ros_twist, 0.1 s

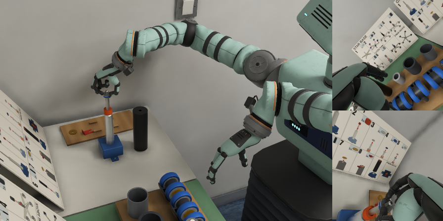R 516 -455 231, 2 5 -100, 75 -67 -2, 9, tips 14 23 91, 15 53 92, 5 38 54. L 405 20 255, 0 0 -100, -100 0 0, 81, tips 13 10 103, 18 -89 104, 3 -89 105. Base. Camera 877 517 873, -42 -71 -56, -87 50 3

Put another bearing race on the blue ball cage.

right_twist: {linear: {x: 0.000, y: 0.000, z: 0.000}, angular: {x: 0.00, y: 0.00, z: 0.00}}
right_gripper: {position: 0.000}
right_thumb: {thumb_x: -0.002, thumb_y: -0.040, thumb_z: 0.020}
right_index: {index_x: -0.011, index_y: 0.044, index_z: 0.021}
right_middle: {middle_x: 0.000, middle_y: 0.000, middle_z: 0.000}
left_twist: {linear: {x: 0.000, y: 0.000, z: 0.000}, angular: {x: 0.00, y: 0.00, z: 0.00}}
left_gripper: {position: 0.081}
left_thumb: {thumb_x: 0.000, thumb_y: 0.000, thumb_z: 0.000}
left_index: {index_x: 0.000, index_y: 0.000, index_z: 0.000}
left_middle: {middle_x: 0.000, middle_y: 0.000, middle_z: 0.000}
cmd_vel: {linear: {x: 0.000, y: 0.000}, angular: {z: 0.00}}
